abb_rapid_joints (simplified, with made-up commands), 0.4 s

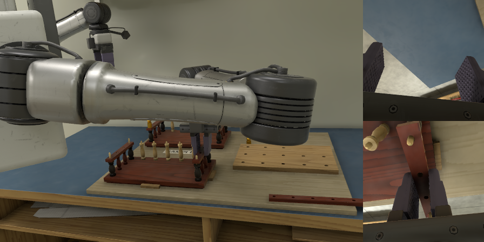R joints 79 35 -88 121 81 -91 41, 412 -99 88, 0 0 -100, 71 -70 0, 17. L joints 153 85 -127 129 110 -106 46, 321 404 293, 0 0 -100, 0 -100 0, 94. Torso joints 262. Base. Camera 24 -777 379, 43 86 -26, 88 -46 -8
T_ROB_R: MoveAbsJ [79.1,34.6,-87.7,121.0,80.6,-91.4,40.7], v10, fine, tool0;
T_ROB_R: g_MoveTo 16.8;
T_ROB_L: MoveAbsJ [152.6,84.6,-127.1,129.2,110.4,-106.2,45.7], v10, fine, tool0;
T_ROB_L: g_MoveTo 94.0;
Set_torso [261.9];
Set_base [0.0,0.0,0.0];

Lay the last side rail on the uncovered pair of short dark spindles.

T_ROB_R: MoveAbsJ [78.3,34.5,-88.2,120.7,79.6,-90.9,40.5], v20, fine, tool0;
T_ROB_R: g_MoveTo 26.8;
T_ROB_L: MoveAbsJ [152.6,84.7,-127.0,129.2,110.5,-106.3,45.7], v10, fine, tool0;
Set_base [0.1,0.0,0.0];
